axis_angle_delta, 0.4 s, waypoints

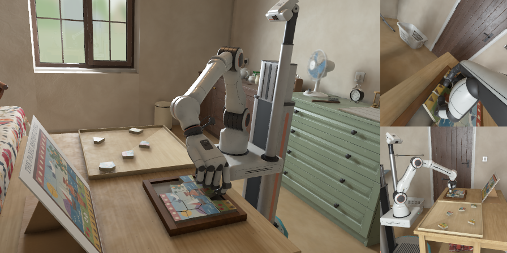R 463 472 30, -2 2 -100, -19 98 3, 19, tips 25 38 155, 25 93 157, 9 64 89, -15 61 79, -31 60 72. Base. Camera 939 1238 529, -43 -86 -30, -90 43 7

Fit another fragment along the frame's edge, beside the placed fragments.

position: 0.0 0.0 -0.3; rotation: -0.97 -0.23 0.00 4.9; gripper: 0.5; thumb: 0.1 1.1 -0.4; index: 0.2 -1.1 -0.4; middle: 0.0 0.0 0.0; ring: 0.0 0.1 0.0; little: 0.1 0.0 0.0
